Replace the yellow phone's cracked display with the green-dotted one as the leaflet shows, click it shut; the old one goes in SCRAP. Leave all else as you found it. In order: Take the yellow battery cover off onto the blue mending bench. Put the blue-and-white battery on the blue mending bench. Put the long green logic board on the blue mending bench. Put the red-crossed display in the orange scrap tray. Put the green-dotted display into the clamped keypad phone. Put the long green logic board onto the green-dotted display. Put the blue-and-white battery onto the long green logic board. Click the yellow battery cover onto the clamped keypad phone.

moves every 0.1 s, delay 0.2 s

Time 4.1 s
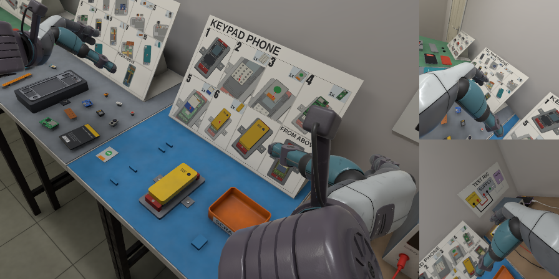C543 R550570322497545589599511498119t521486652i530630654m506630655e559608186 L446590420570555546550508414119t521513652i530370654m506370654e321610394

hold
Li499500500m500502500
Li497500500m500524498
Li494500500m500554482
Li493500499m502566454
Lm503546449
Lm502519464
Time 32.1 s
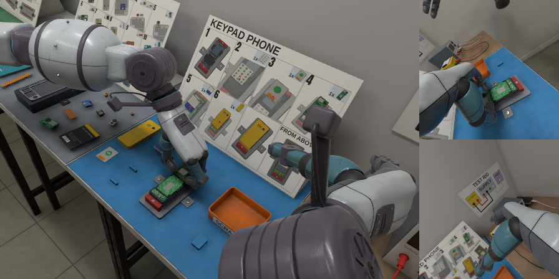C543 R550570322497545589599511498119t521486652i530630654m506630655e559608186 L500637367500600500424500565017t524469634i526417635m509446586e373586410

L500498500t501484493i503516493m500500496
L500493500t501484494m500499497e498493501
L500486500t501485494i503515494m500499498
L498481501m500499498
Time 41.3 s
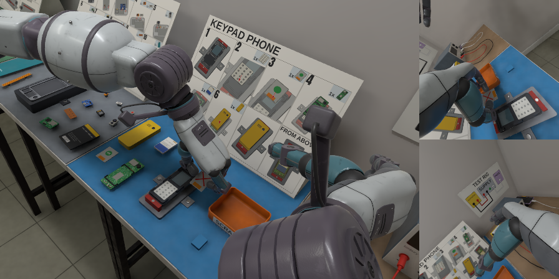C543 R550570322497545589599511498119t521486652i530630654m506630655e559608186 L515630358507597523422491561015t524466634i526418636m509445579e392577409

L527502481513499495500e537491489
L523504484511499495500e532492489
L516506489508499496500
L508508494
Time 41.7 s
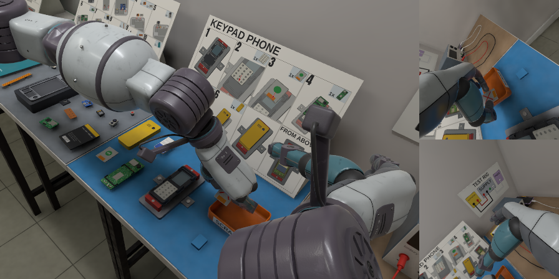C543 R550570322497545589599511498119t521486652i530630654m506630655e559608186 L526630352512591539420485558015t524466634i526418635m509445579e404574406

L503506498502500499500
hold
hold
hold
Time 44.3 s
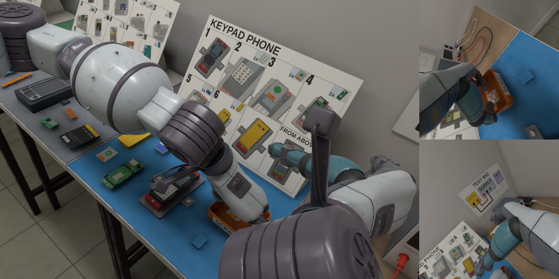C543 R550570322497545589599511498119t521486652i530630654m506630655e559608186 L532636349514588546419484556019t524470634i525414635m509446592e411576404

L472489516495500502500m500499501e466493512
L463496521493499503500e457497513
L459499523492499503500e450501513
L458500523492500503500e448503511
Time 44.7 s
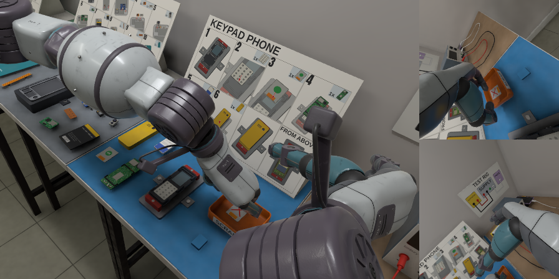C543 R550570322497545589599511498119t521486652i530630654m506630655e559608186 L523630353513590541420486558020t524470634i525414635m509446593e397574408

L458500524492500503500e448504508
L457500524492500503500e446504506
L457500524492500503500e447503503
L457501524492500503500e450503500
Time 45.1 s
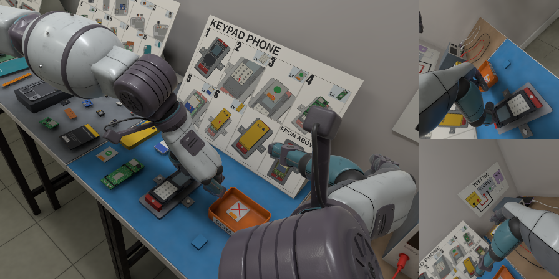C543 R550570322497545589599511498119t521486652i530630654m506630655e559608186 L507630361511594532420489559020t524470634i525414635m509445593e380575411

L458501524492499504500e449503499
L457501524492499504500e451504496
L457500524492500503500e452503493
L457501524492500503500e452502492
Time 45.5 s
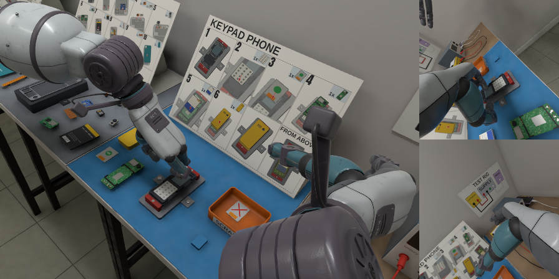C543 R550570322497545589599511498119t521486652i530630654m506630655e559608186 L486631371507598520420494560020t524470634i525414635m509445593e353577410

L457501524492500503500e455503490
L458502524493500504500e458503489
L461503523493500504500e462501489
L464507520493500503500e467502489
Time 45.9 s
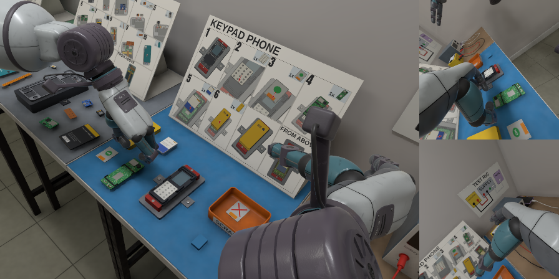C543 R550570322497545589599511498119t521486652i530630654m506630655e558607185 L467631380505600509420498560020t524470634i525414635m509445593e333578405

L474515515495500502500e479503492
L485523509497500502500
L494523504
L499517502
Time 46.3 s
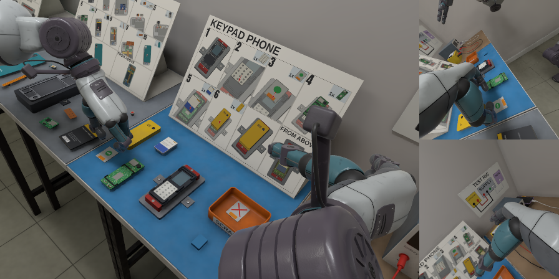C543 R550570322497545589599511498119t521486652i530630654m506630655e559607186 L454634386502600501420501560020t524470634i525414635m509445593e323578401

L500509500
hold
hold
hold
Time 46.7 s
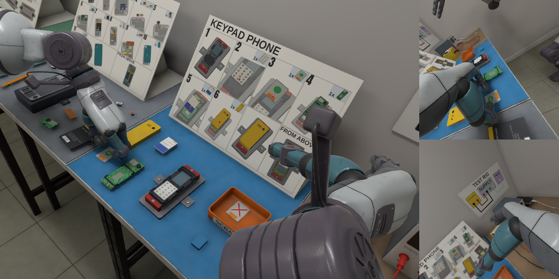C543 R550570322497545589599511498119t521486652i530630654m506630655e559608186 L453641387501600500420501560020t524470634i525414635m509445593e322581401

hold
L499504500
L498507499500499500500
L498508499
L499507500
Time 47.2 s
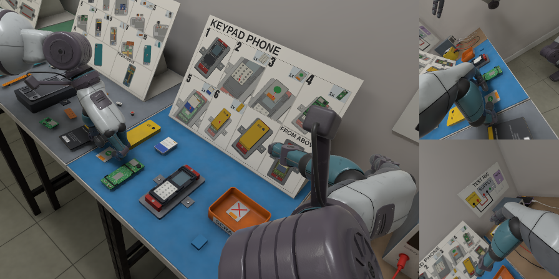C543 R550570322497545589599511498119t521486652i530630654m506630655e559608186 L453642387501600500420501560020t524470634i525414635m509445593e322581401

hold
L500502500t500499499
hold
hold
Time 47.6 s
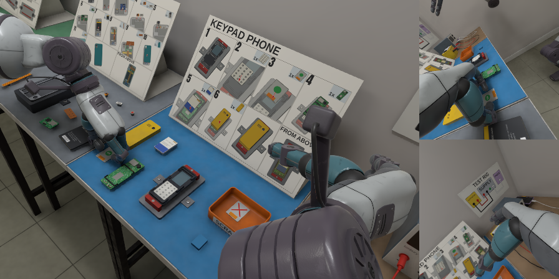C543 R550570322497545589599511498119t521486652i530630654m506630655e559608186 L452644387501600500420501560020t524470634i525415635m509445593e322582401

Lt500497500i501503500
L500501500t500495500i501505500
hold
Li500504501
Lt500495498i500506498m500500498
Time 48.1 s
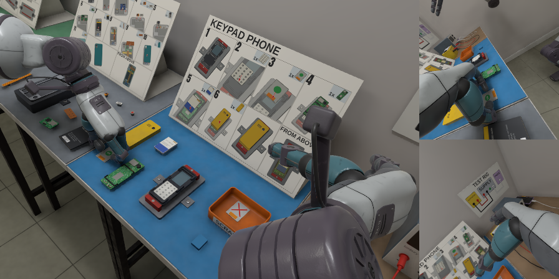C543 R550570322497545589599511498119t521486652i530630654m506630655e559608186 L452644387501600500420501560015t524467633i526417635m509445593e322582401

Lt501488495i502513495m500501496
Lt502482492i503518491
Lt502483492i503517492m500500496
Lt501482492i503518492m500500496
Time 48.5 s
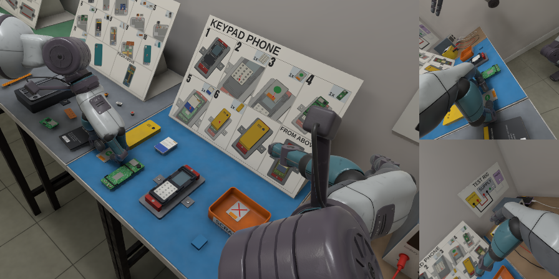C543 R550570322497545589599511498119t521486652i530630654m506630655e559608186 L452644387501600500420501560014t524466634i526418635m509446590e322582401

Li503517492m500500496
Lt501483493m500500496
Li503516493m500500496
Lt502484493m500500496
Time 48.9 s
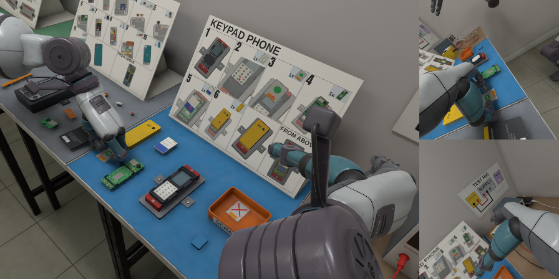C543 R550570322497545589599511498119t521486652i530630654m506630655e559608186 L452644387501600500420501560014t524466634i526418635m509446585e322582401

L500499500m500500496
L500496500m500499497
L500491500
L500486500t501485493i503515493m500499499
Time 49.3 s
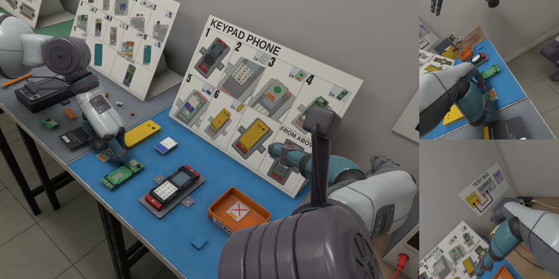C543 R550570322497545589599511498119t521486652i530630654m506630655e559608186 L452644387501600500420501560014t525466634i526418635m509446580e322582401

L501480499
L505474498
L514474494500501501500
L525482488t501486494i501514494e526495510
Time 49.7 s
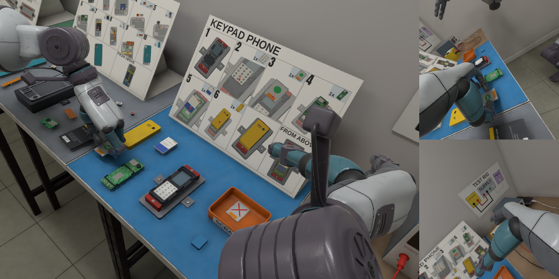C543 R550570322497545589599511498119t521486652i530630654m506630655e559608186 L452637387501600500420501560015t525466634i527418635m509444579e321580401

L535491484500501500500e537496512
L543496481500502500500e544500513
L546500479e551503512
L547500478500501500500e551501510
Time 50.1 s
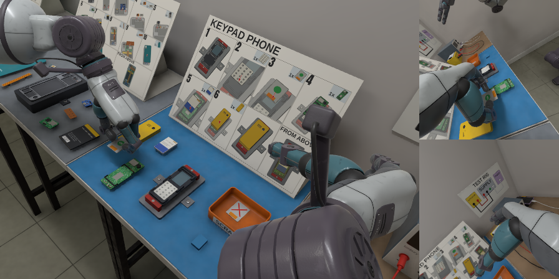C543 R550570322497545589599511498119t521486652i530630654m506630655e559607186 L464630382500600500421500561015t525466634i526418636m509444579e332578405

L547500478500501499500e549499508
L547499478500502499500
L543502480
L537506483501501499500
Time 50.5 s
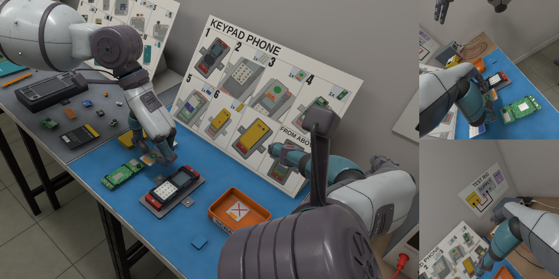C543 R550570322497545589599511498119t521486652i530630654m506630655e559608186 L485630373500600500422500563015t525466634i526418636m509444579e354579410

L526510488e528504499
L513512494e513504499
L504511499500500499500e504505499
Le499503500
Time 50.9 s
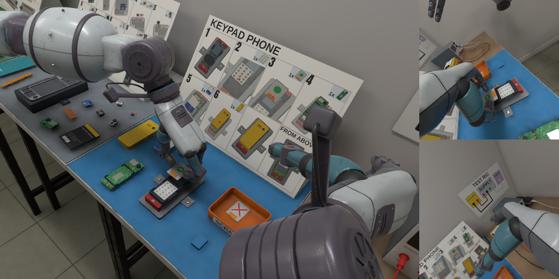C543 R550570322497545589599511498119t521486652i530630654m506630655e559608186 L499633367500600500423500564015t525466634i526418636m509444579e371580411

hold
L500499500500500499500
hold
L500500500
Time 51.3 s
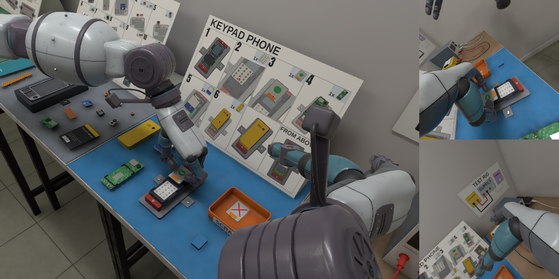C543 R550570322497545589599511498119t521486652i530630654m506630655e559608186 L499635367500600500423500564015t525466634i526418636m509444579e372581411

Lt500487495
hold
hold
L501503499501500495500
L501505499502501490500
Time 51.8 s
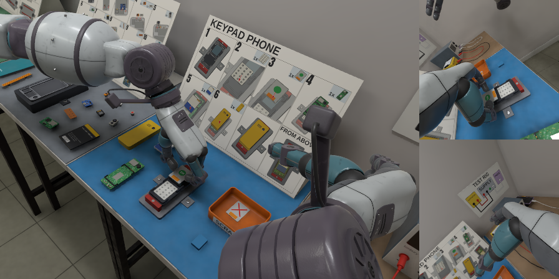C543 R550570322497545589599511498119t521486652i530630654m506630655e559608186 L499635367501600500423501564015t524466634i526418636m509444579e372581411

L500506500502501492500i502513494
L499505500
L499503498500500500500
L499501498499500501500
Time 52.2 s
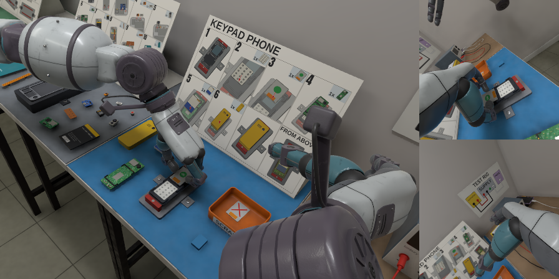C543 R550570322497545589599511498119t521486652i530630654m506630655e559608186 L500636367510599502424506565015t524466634i526418636m509444579e368584411

L499501499495500504500
L500501501492500507500
L500502502494501506500
L499501502498501503500
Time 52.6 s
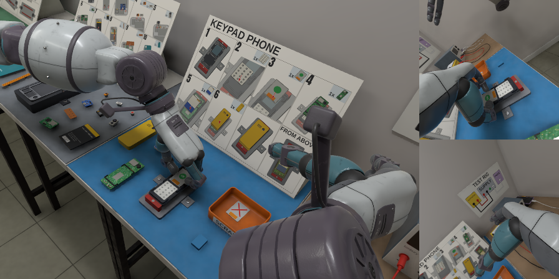C543 R550570322497545589599511498119t521486652i530630654m506630655e559608186 L500637366507600498424506564015t524466634i526418636m509444579e370585410

L499501501503500504500e506490501
L500501500506500506500t501491496i502510496
Lt500497499i501504499
Lt500501500i500500499
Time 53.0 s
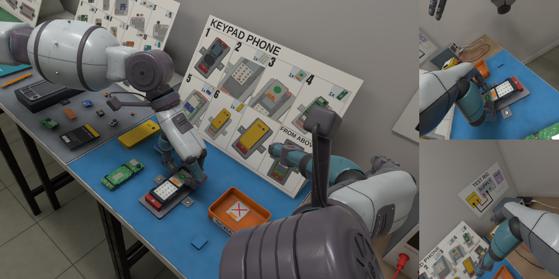C543 R550570322497545589599511498119t521486652i530630654m506630655e559608186 L499638366501600495424504565015t524466634i526418636m509444579e372584411

Li500499500
Lt500502500i500499500
Li500499500
Lt500503500i500497500
